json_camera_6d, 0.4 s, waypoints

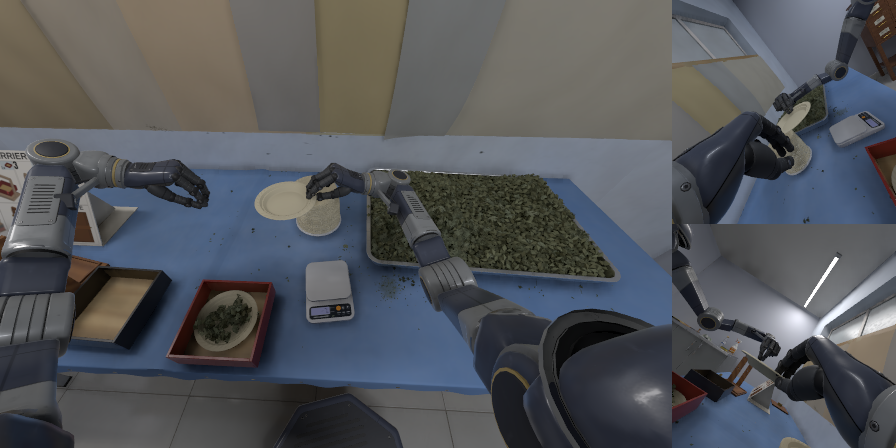R -61 -73 611, -89 43 19, -42 -55 -72, 0, tips 15 42 124, 23 55 125, 6 53 125, -10 42 56, -22 41 51. L -320 -51 555, 49 51 70, -85 47 24, 4, tips 15 -37 125, 23 -56 126, 6 -56 125, -10 -40 66, -22 -39 60. Base. Head -12 47. Camera 1383, 0 -68 -73
{"right": {"position": [-0.061, -0.073, 0.611], "rotation": [0.206, 0.718, -0.665, -0.416, -0.550, -0.724], "gripper": 0.000, "thumb": [0.015, 0.042, 0.124], "index": [0.023, 0.055, 0.125], "middle": [0.006, 0.053, 0.125], "ring": [-0.010, 0.042, 0.056], "little": [-0.022, 0.041, 0.051]}, "left": {"position": [-0.320, -0.051, 0.555], "rotation": [0.209, 0.715, -0.667, -0.847, 0.473, 0.242], "gripper": 0.004, "thumb": [0.015, -0.037, 0.125], "index": [0.023, -0.056, 0.126], "middle": [0.006, -0.056, 0.125], "ring": [-0.010, -0.040, 0.066], "little": [-0.022, -0.039, 0.060]}, "base": [0.000, 0.000, 0.000], "head": [-0.209, 0.819]}

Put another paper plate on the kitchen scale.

{"right": {"position": [-0.061, -0.074, 0.615], "rotation": [0.206, 0.717, -0.666, -0.417, -0.552, -0.722], "gripper": 0.000, "thumb": [0.015, 0.058, 0.118], "index": [0.022, 0.048, 0.122], "middle": [0.006, 0.045, 0.121], "ring": [-0.010, 0.043, 0.056], "little": [-0.022, 0.041, 0.051]}, "left": {"position": [-0.320, -0.052, 0.559], "rotation": [0.208, 0.715, -0.668, -0.847, 0.473, 0.243], "gripper": 0.004, "thumb": [0.015, -0.038, 0.125], "index": [0.023, -0.056, 0.126], "middle": [0.006, -0.056, 0.125], "ring": [-0.010, -0.039, 0.066], "little": [-0.021, -0.039, 0.060]}, "base": [-0.017, -0.009, 0.031], "head": [-0.208, 0.819]}
